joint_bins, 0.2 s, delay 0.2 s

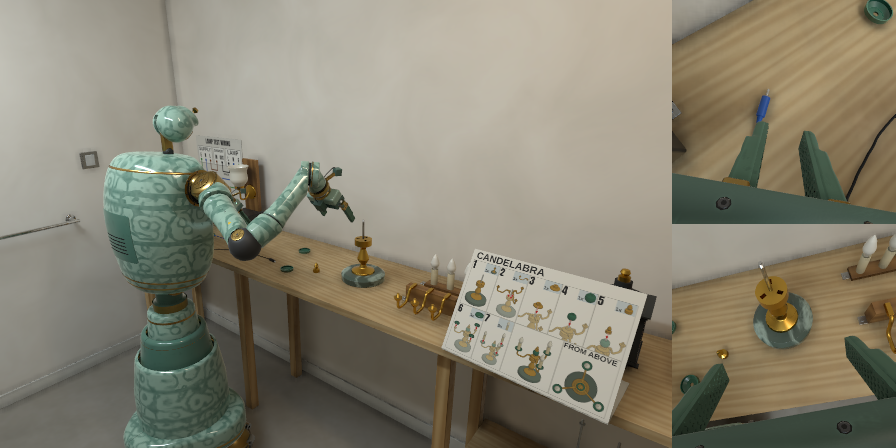R joints -41 58 83 120 119 -103 31, 337 -555 306, 64 1 -77, 1 -100 -1, 110. L joints 61 50 -69 109 82 -63 19, 517 145 96, 36 -48 -80, -80 -60 0, 31. Torso joints 319. Base. Camera -751 -1437 726, 74 60 -31, 63 -78 -1

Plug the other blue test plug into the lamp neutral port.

128 128 128 128 128 128 128 255 128 128 128 127 129 128 126 71 128 128 128 128
